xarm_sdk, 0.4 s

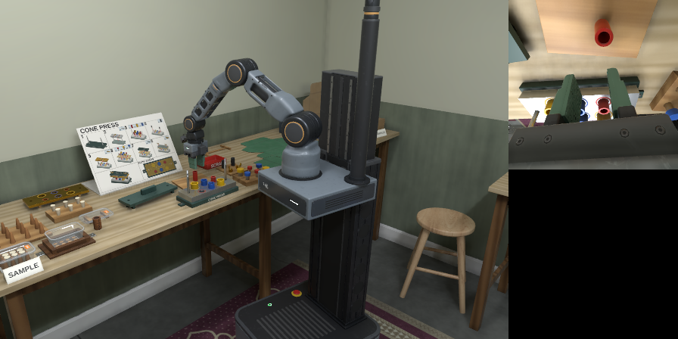R 261 -469 100, 0 0 -100, -95 -32 0, 35. Base. Camera 973 1133 733, -50 -79 -35, -85 53 -1
arm.set_servo_cartesian([260.9, -469.0, 99.7, 179.9, 0.0, -71.1])
arm.set_gripper_position(314)
base.move(0.0, 0.0, 0.0)

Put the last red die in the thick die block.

arm.set_servo_cartesian([254.5, -511.3, 92.2, 179.9, 0.0, -69.7])
